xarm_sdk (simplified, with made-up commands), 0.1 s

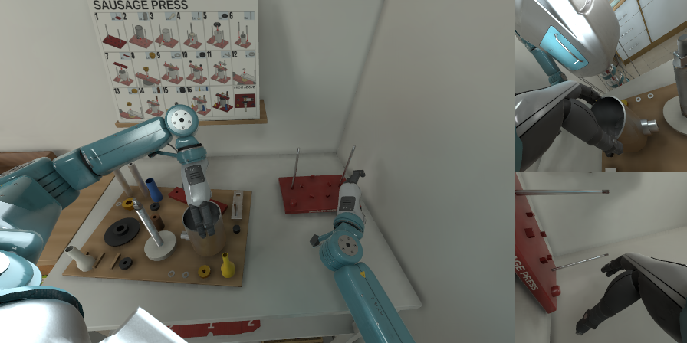R 615 -40 110, 78 -38 -50, 62 37 69, 96, tips 15 -12 123, 21 106 124, 4 106 125. L 342 299 137, 0 0 -100, 63 77 0, 84, tips 15 2 125, 24 -97 125, 6 -97 125. Base. Head 27 41. Camera 130 39 551, 67 34 -66, 46 -89 0
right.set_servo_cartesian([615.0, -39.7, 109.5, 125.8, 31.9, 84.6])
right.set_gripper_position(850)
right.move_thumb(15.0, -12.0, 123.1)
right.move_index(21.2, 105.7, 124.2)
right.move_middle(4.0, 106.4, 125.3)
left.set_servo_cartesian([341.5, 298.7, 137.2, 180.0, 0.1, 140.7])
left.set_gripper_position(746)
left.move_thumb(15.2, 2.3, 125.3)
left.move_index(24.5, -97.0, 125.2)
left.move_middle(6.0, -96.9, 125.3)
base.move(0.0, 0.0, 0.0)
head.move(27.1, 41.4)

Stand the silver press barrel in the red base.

right.set_servo_cartesian([614.8, -39.8, 109.4, 125.8, 31.9, 84.6])
right.move_index(21.2, 105.6, 124.3)
right.move_middle(4.0, 106.3, 125.3)
left.set_servo_cartesian([341.8, 298.7, 144.1, 180.0, 0.0, 140.6])
left.set_gripper_position(613)
left.move_thumb(18.7, -50.9, 119.1)
left.move_index(22.3, -64.8, 124.3)
left.move_middle(6.0, -69.8, 122.1)
base.move(-0.1, 0.0, 0.0)
head.move(27.0, 41.4)
